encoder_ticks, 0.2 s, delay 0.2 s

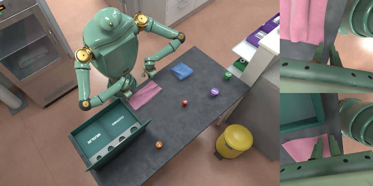R joints 62 37 -88 128 92 -112 35, 311 -120 23, 1 0 -100, -100 -1 -1, 19. L joints 72 41 -102 133 87 -100 38, 288 138 23, 1 0 -100, -100 0 -1, 18. Torso joints 333. Base. Camera 1037 -439 1398, -43 26 -86, 62 78 -8
2756,2472,1041,3500,3093,779,2450,19,2872,2510,886,3563,3040,908,2475,18,333,0,0,2048

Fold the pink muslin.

2861,2470,1066,3505,3234,746,2468,22,2972,2516,925,3578,3178,881,2472,22,334,0,0,2048
